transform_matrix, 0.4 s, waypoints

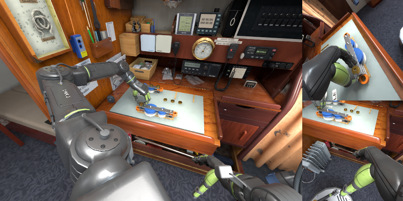R 282 141 63, -42 30 -86, 73 67 -12, 96, tips 15 -12 123, 21 106 124, 4 106 125, -13 107 122, -28 104 102. L 294 578 74, 0 0 -100, -70 72 0, 24, tips 13 -27 124, 24 -67 125, 6 -65 125, -11 -43 56, -22 -42 50. Base. Head 59 38. Camera 64 78 527, 40 67 -62, 86 -51 0
right matrix: -0.538 0.731 -0.419 0.282 0.678 0.671 0.301 0.141 0.501 -0.122 -0.857 0.063; gripper: 0.096; thumb: 0.015 -0.012 0.123; index: 0.021 0.106 0.124; middle: 0.004 0.106 0.125; ring: -0.013 0.107 0.122; little: -0.028 0.104 0.102
left matrix: -0.719 -0.695 0.001 0.294 -0.695 0.719 0.005 0.578 -0.004 0.003 -1.000 0.074; gripper: 0.024; thumb: 0.013 -0.027 0.124; index: 0.024 -0.067 0.125; middle: 0.006 -0.065 0.125; ring: -0.011 -0.043 0.056; little: -0.022 -0.042 0.050
base: 0.000 0.000 0.000
head: 1.037 0.672

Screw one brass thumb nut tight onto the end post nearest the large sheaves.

right matrix: -0.538 0.731 -0.419 0.281 0.678 0.671 0.301 0.141 0.501 -0.122 -0.857 0.064
left matrix: -0.049 -0.999 -0.007 0.292 -0.999 0.049 0.002 0.578 -0.001 0.007 -1.000 0.074; gripper: 0.029; thumb: 0.013 -0.025 0.123; index: 0.024 -0.069 0.125; middle: 0.006 -0.069 0.125; ring: -0.010 -0.042 0.060; little: -0.022 -0.041 0.053
